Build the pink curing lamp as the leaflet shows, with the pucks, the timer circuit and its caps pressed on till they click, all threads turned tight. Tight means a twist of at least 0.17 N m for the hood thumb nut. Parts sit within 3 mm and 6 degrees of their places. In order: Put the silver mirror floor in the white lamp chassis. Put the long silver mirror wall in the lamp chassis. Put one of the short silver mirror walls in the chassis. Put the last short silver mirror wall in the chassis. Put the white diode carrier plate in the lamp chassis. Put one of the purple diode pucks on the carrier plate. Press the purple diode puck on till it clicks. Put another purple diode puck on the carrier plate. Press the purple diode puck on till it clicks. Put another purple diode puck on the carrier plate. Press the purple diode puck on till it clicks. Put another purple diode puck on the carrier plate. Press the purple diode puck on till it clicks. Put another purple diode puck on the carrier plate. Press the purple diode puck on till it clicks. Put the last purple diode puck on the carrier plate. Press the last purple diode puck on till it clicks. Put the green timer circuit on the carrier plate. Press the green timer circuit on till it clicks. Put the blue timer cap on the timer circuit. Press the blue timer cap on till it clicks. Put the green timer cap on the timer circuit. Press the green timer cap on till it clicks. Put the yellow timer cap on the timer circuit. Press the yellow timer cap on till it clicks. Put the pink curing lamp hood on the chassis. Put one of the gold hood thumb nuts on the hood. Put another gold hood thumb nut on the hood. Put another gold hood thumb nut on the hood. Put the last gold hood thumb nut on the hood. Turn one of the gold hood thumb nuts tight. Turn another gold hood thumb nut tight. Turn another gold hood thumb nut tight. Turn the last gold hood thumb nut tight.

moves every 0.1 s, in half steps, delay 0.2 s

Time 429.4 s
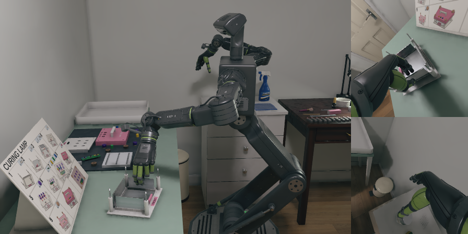C518 R544599799500600500437500578096t515488623i521606624m504606625r487607622l472604602e631572763 L465649527497600497519503598016t515469624i524438626m506438625r490459562l478460556e540582522

L498432500504500498500r500500502l500500502
L498442502504500496500r500500502
L498458502
L498476502l501500501
Ll501501501
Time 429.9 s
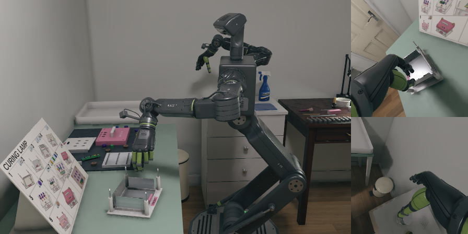C518 R545599799500600500437500578096t515488623i521606624m504606625r487607622l472604602e631572763 L465634527499600500519500598015t515468624i524438626m506438625r490459565l478460559e541579522

hold
L498500500
hold
hold
hold
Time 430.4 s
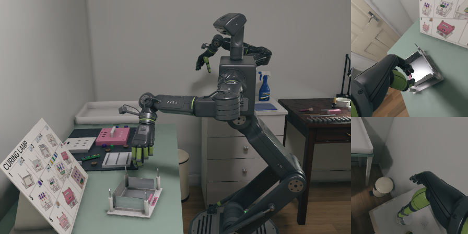C518 R544599799500600500437500578096t515488623i521606624m504606625r487607622l472604602e631572763 L465632527499600500519500598015t515468624i524438626m506438625r490459566l479461560e541579522

Lt500505501i500494501m500503498
Lt499518503i498479503m499514486
Lt499532502i496466501m499520467
Lt500536498i493465497m500511460
Lt501526496i494478495m501502468
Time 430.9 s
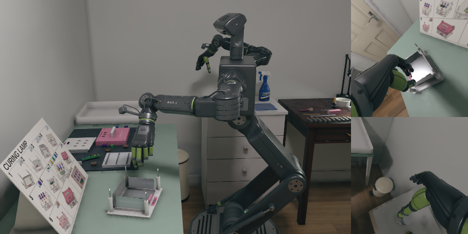C518 R544599799500600500437500578096t515488623i521606624m504606625r487607622l472604602e631572763 L465632527499600500519500598029t514480626i523424628m505448615r490459566l479461560e541579522

Li495490497m501499483
Lm501501493
Lm500501497
B500500499
B500502492
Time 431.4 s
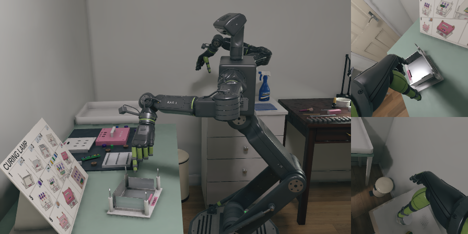C518 R544599799500600500437500578096t515488623i521606624m504606625r487607622l472604602e631572763 L465632527499600500519500598071t515512623i515395624m506457575r490459566l479461560e541579522

B500505480
B501508465
B501511452
B501513442
B501514434
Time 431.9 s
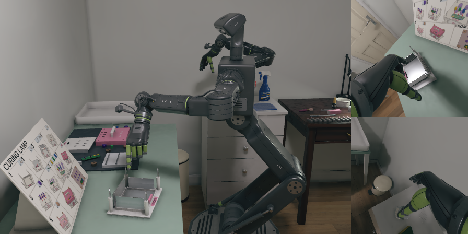C518 R556599799500600500443500582096t515488623i521606624m504606625r487607622l472604602e641572754 L455632534499600500526500596071t515512623i515394624m506457574r490459566l479461560e528579523

B502515430
B502516429
B502516431
B502515436
B501512444
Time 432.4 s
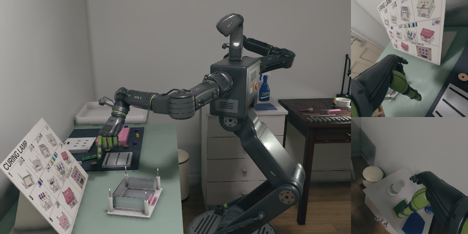C518 R591599792500600500466500594096t515488623i521606624m504606625r487607622l472604602e663572726 L426632561499600501550500587071t515512623i515394624m506457574r490459566l479461560e493579532

B501510455
B500507468
B500504482
hold
hold
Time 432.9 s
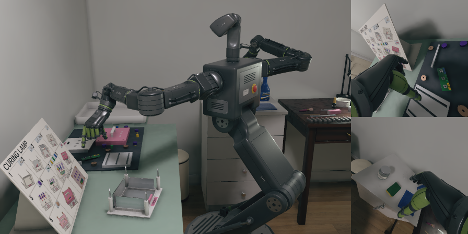C518 R614599781500600500483500599096t515488623i521606624m504606625r487607622l472604602e672572707 L411632583500600501565500576071t515512623i515394624m506457574r490459566l479461560e474579541

hold
hold
hold
hold
L486500523500510500500t500493501i500514502
L472500548502522500500t500489501i500518498
